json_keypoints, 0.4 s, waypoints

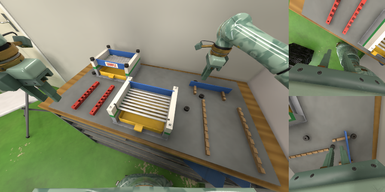R 585 -312 137, 1 1 -100, 95 -31 1, 20. L 375 300 219, 1 0 -100, -2 -100 0, 36. Base. Head 0 50. Camera 183 0 455, 64 0 -77, 0 -100 0
{"right": {"points": [583.1, -312.6, 256.8, 565.7, -305.9, 136.6, 603.3, -318.2, 137.0]}, "left": {"points": [373.9, 300.7, 339.3, 374.2, 272.4, 219.4, 375.1, 328.3, 219.3]}, "base": [0.0, 0.0, 0.000], "head": [-0.001, 0.874]}

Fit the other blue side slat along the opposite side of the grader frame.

{"right": {"points": [601.5, -397.4, 228.8, 585.2, -391.7, 108.4, 622.8, -404.0, 109.2]}, "left": {"points": [374.0, 300.6, 339.6, 374.3, 272.4, 219.6, 375.2, 328.3, 219.5]}, "base": [0.0, -0.1, -0.001]}
